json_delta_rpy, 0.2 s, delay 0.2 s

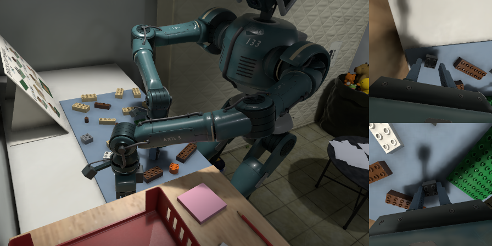R 433 26 32, 0 0 -100, -67 -74 0, 30. L 606 197 54, 0 0 -100, -32 -95 0, 43. Base. Camera 795 682 659, -49 -68 -55, -85 52 11

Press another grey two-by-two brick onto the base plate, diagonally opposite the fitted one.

{"right": {"position": {"x": -18.6, "y": -28.4, "z": 14.1}, "rotation": {"roll": 0.0, "pitch": -0.1, "yaw": -8.0}, "grip": 0.00}}
